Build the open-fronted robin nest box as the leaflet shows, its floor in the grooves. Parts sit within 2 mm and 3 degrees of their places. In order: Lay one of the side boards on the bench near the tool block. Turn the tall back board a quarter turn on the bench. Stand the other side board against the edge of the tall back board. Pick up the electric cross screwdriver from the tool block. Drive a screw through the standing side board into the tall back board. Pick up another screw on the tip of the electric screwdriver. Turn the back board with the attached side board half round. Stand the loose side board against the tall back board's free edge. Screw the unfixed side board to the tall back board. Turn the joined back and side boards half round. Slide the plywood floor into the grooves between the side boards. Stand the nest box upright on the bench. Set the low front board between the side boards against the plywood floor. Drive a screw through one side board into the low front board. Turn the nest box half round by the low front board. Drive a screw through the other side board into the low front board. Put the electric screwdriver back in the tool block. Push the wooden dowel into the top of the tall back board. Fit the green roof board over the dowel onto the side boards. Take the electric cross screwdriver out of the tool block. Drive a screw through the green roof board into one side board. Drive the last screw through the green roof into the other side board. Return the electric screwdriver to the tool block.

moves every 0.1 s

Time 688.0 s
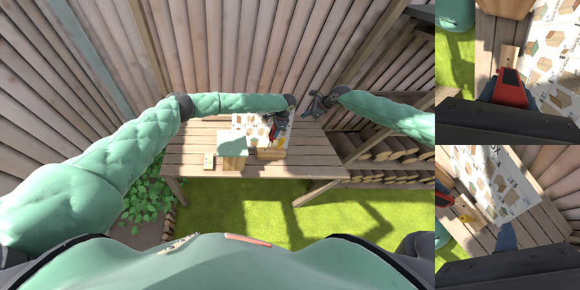C552 R627648415475590536545478587000e685575278 L584663393502600500505500600042e462588358 E500552

L498499499
L496501499
L495502499
L495502498
L495502498
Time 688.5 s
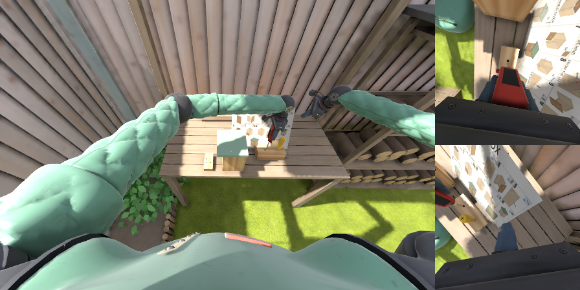C552 R627648415475590536545478587000e685575278 L583665393502600500505500600042e460589358 E500552

L495502499501499500500
L497502499
L498502499
L499502499
L499502499
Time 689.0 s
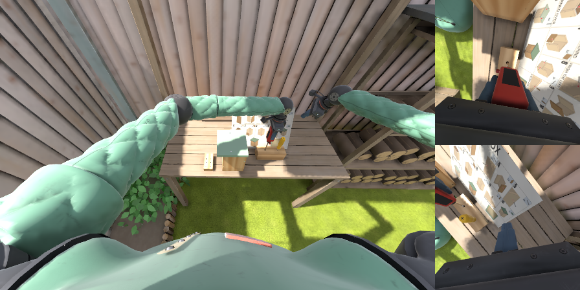C552 R627648415475590536545478587000e685575278 L582668393502600500504500600042e460591357 E500552

L499502498
L499501498
hold
hold
L499504499
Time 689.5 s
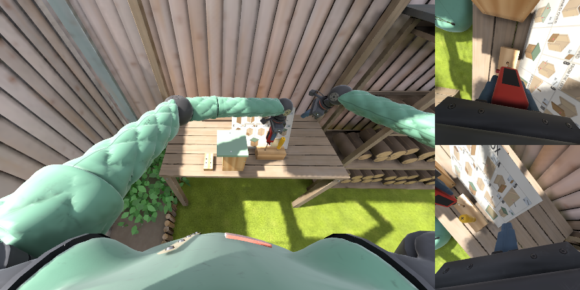C552 R627648415475590536545478587000e685575278 L582669393502600500504500600042e460592357 E500552

L499512499
L499520499e514511493
L498525499e515513493
L499521499
L499516499
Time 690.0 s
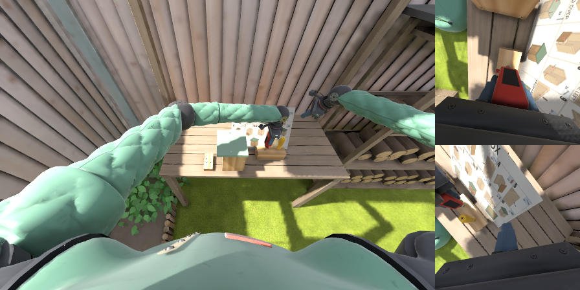C552 R627649415475590536545478587000e685576278 L582681393502600500504500600042e462596355 E500552

L499509499
L498506499500500500533
L498501499
hold
hold
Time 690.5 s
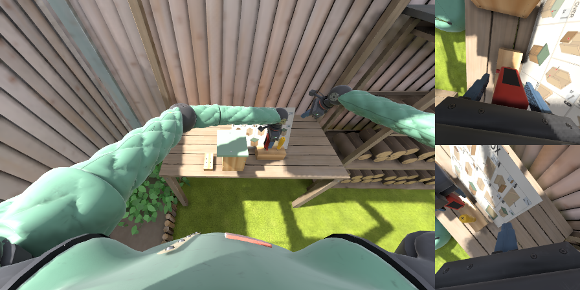C552 R627648415475590536545478587000e685576278 L582684393502600500504500600075e463599354 E500552

hold
hold
L499487499
L499475498
L498463499
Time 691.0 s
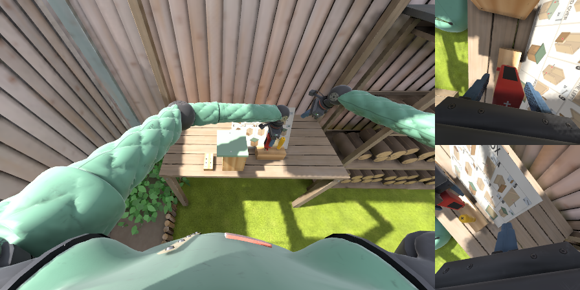C552 R627649415475590536545478587000e685576278 L582678393502600500505500600075e462596355 E500552

L498457497500501499500e501481506
L498453491501502499500e500476508
L499455481502504500500e499480506
L499464469504506501500e498486504
L499471458507506500500e497487504
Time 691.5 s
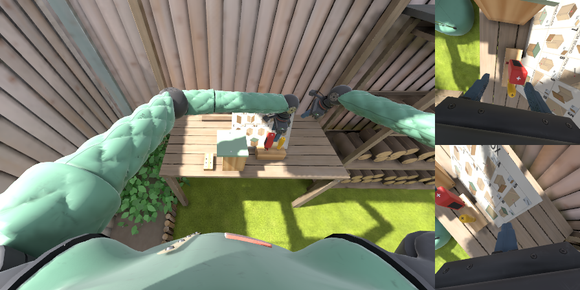C552 R627648415475590536545478587000e685575278 L582657384502600505511495599075e456585360 E500552

L499483452512501500500
L499491451516497499500
L499498458517495499500
L499500467514494499500
L499500481508496500500
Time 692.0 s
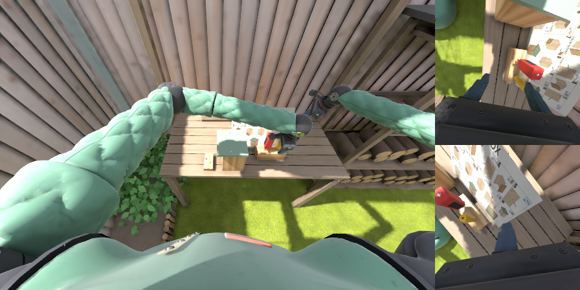C552 R627648416475590536545478587000e685576278 L582654364502595530505470595075e456581361 E500552

L499499492
hold
hold
R499497498500500500540
R499497498500500500540
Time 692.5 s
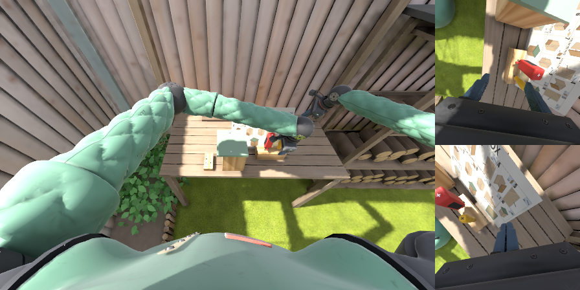C552 R627648415475590536545478587012e685576278 L582654363502595531505469595075e456581361 E500552

R499498498500500500540
R499498499500500500540
R499498499500500500534
hold
hold
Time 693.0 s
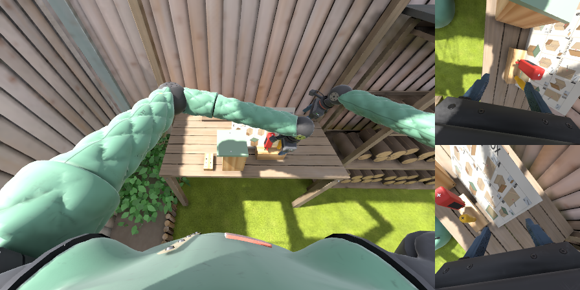C552 R627648415475590536545478587075e685576278 L582654363502595531505469595075e456581361 E500552

hold
hold
hold
hold
hold
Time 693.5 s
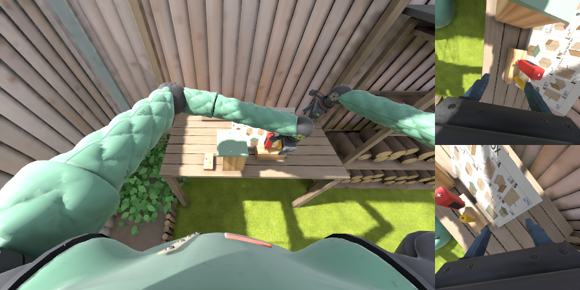C552 R627648415475590536545478587075e685576278 L582654363502595531505469595075e456581361 E500552

done
